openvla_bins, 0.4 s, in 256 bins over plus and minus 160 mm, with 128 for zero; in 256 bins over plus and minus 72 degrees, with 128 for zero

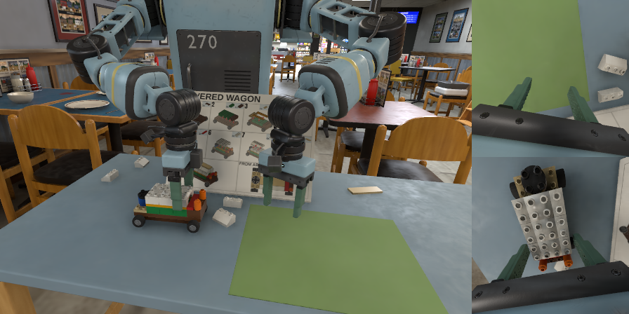R -123 89 657, -2 93 38, 12 -37 92, 79. L 104 109 631, -2 93 37, -78 -25 57, 65. Base. Camera 401, 2 -93 -37

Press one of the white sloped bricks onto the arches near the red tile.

128 121 125 128 128 128 182 128 128 128 128 128 128 152 128 128 128
